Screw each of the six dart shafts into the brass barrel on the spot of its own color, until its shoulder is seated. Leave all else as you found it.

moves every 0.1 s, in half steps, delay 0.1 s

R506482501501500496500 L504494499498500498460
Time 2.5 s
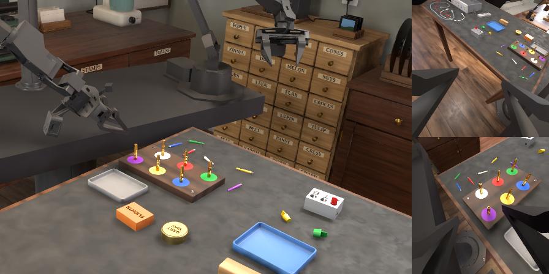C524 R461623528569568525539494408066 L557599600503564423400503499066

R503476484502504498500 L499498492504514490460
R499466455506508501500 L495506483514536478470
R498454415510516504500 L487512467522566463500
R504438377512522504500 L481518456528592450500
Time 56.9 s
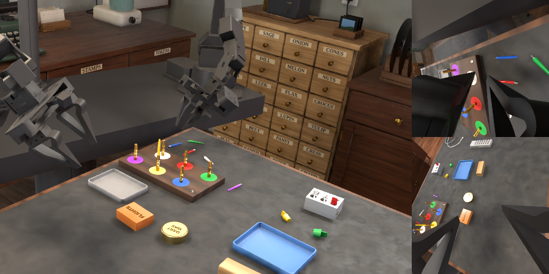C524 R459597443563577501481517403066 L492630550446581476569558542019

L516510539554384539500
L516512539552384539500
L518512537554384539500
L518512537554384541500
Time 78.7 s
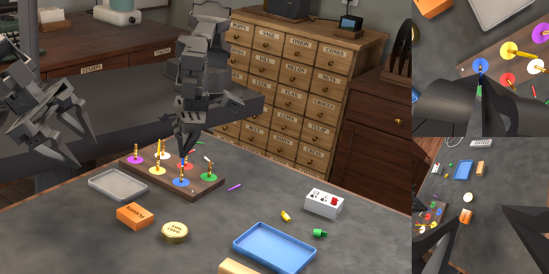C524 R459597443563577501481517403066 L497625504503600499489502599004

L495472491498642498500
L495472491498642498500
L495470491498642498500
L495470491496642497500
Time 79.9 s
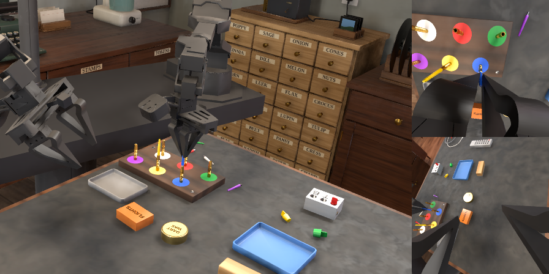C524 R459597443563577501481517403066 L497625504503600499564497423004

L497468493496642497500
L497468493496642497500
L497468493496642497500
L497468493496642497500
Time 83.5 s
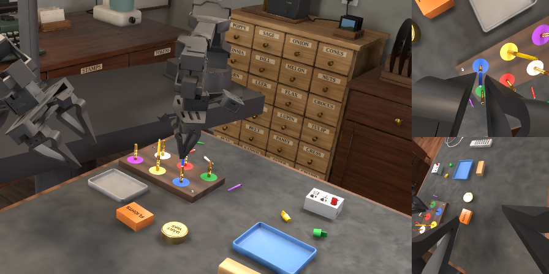C524 R459597443563577501481517403066 L497625504503600499467502594014

L499470494489358504500
L499470494489366504500
L499470494491406503500
L499470494491452503500
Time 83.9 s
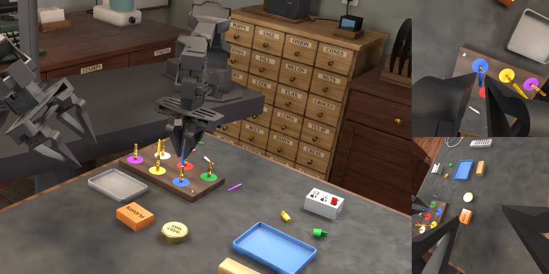C524 R459597443563577501481517403066 L497625504503600499408503539014

hold
L499470494494496501500
hold
hold
L499470494494546499486
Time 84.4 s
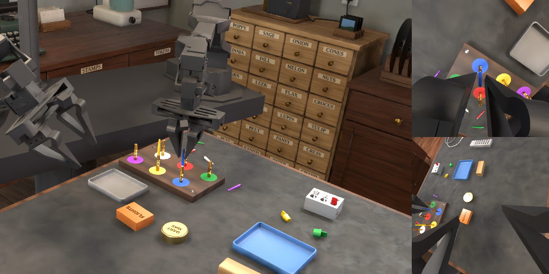C524 R459597443563577501481517403066 L497625504503600499404503528014

L499472494496594499500
L499470494496632497500
L497470493496640497500
L497470493496640497500
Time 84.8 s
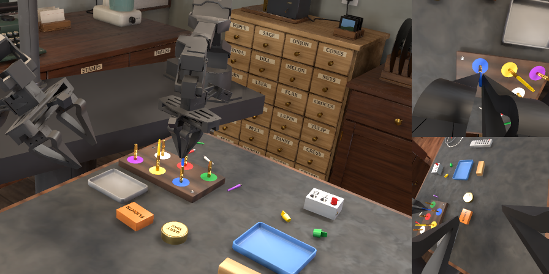C524 R459597443563577501481517403066 L497625504503600499432503573004

L497470493496642497500
L499470494496642497500
L499470494496642497500
L497470493496642497500
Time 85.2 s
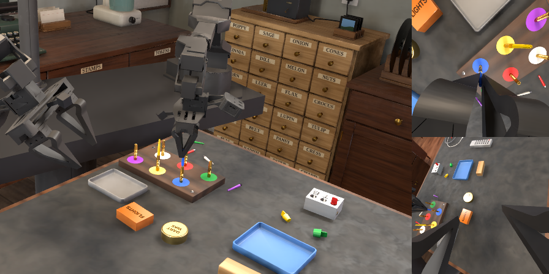C524 R459597443563577501481517403066 L497625504503600499510501599004

L497470493496642497500
L497470491496642497500
L497470491496642497500
L497470491496640497500
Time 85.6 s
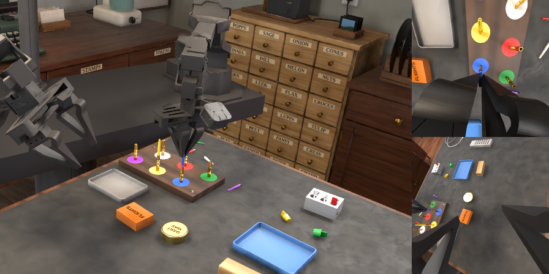C524 R459597443563577501481517403066 L497625504503600499582498558004

L497468493496642497500
L499468494496642497500
L499468494496642497500
L499468494496642497500
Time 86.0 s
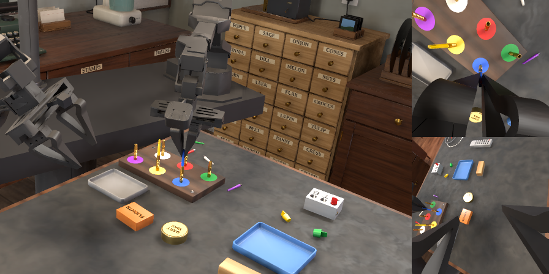C524 R459597443563577501481517403066 L497625504503600499597497477004

L497468493496642497500
L499468494496640497500
L499468494496640497500
L497468493496640497500
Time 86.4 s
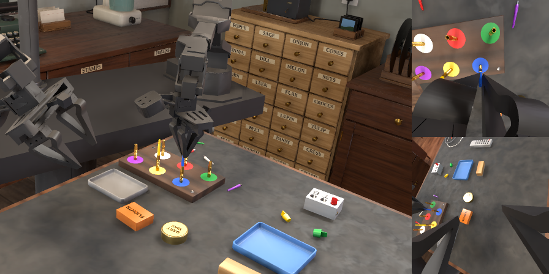C524 R459597443563577501481517403066 L497625504503600499546498411004

L497468493496642497500
L497468493496642497500
L499468494496642497500
L497470493496642497500
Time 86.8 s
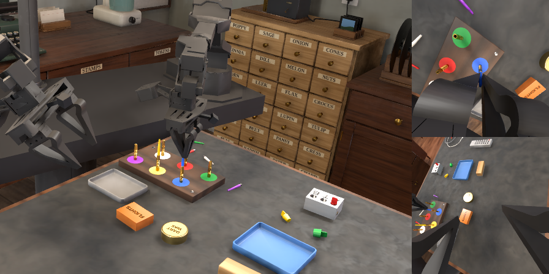C524 R459597443563577501481517403066 L497625504503600499464500407004

L497470493496642497500
L497470493496642497500
L497470493496634497500
L497470493496594499500
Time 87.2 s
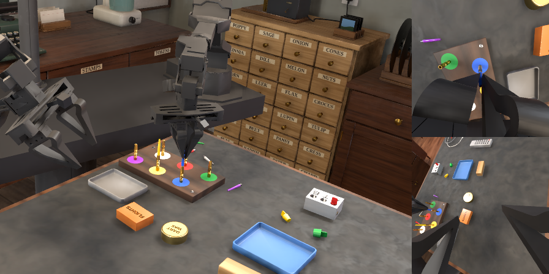C524 R459597443563577501481517403066 L497625504503600499406502466004

L497470493494542499510
L497470493492468501509
L497470493491410503500
L497470493489374504500
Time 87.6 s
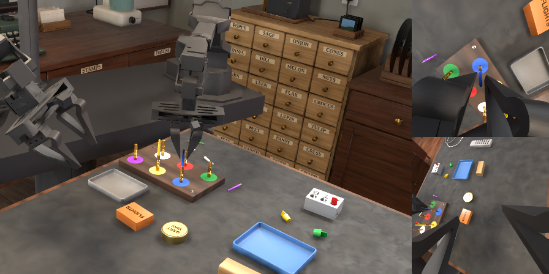C524 R459597443563577501481517403066 L497625504503600499402503482013

L497470491489362504500
L497470491489360504500
L497470491489360504500
L497470493489358504500
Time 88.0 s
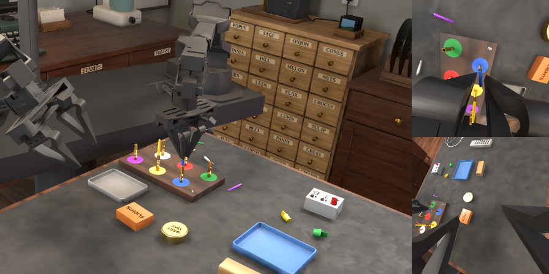C524 R459597443563577501481517403066 L497625504503600499447501415013

L497468493489360504500
L497468493489358504500
L497468493489360504500
L497468493489358504500
